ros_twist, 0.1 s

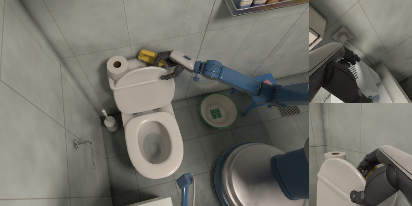R 603 -684 857, 71 -9 -69, 31 -85 43, 54, tips 21 29 177, 33 104 178, 9 104 178, -14 57 94, -31 56 85. L 834 -10 1252, 0 0 -100, -100 0 0, 136, tips 22 15 175, 30 -149 177, 6 -149 178, -18 -150 173, -40 -147 146. Camera 772 -90 1849, -9 -39 -92, -97 23 0

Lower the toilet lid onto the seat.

right_twist: {linear: {x: -0.006, y: 0.169, z: 0.014}, angular: {x: 0.00, y: 0.00, z: 0.00}}
right_gripper: {position: 0.065}
right_thumb: {thumb_x: 0.000, thumb_y: -0.036, thumb_z: 0.000}
right_index: {index_x: 0.000, index_y: 0.032, index_z: 0.000}
right_middle: {middle_x: 0.000, middle_y: 0.032, middle_z: 0.000}
right_ring: {ring_x: 0.000, ring_y: 0.000, ring_z: 0.000}
right_little: {little_x: 0.000, little_y: 0.000, little_z: 0.000}
left_twist: {linear: {x: 0.000, y: 0.000, z: 0.000}, angular: {x: 0.00, y: 0.00, z: 0.00}}
left_gripper: {position: 0.136}
left_thumb: {thumb_x: 0.000, thumb_y: 0.000, thumb_z: 0.000}
left_index: {index_x: 0.000, index_y: 0.000, index_z: 0.000}
left_middle: {middle_x: 0.000, middle_y: 0.000, middle_z: 0.000}
left_ring: {ring_x: 0.000, ring_y: 0.000, ring_z: 0.000}
left_little: {little_x: 0.000, little_y: 0.000, little_z: 0.000}
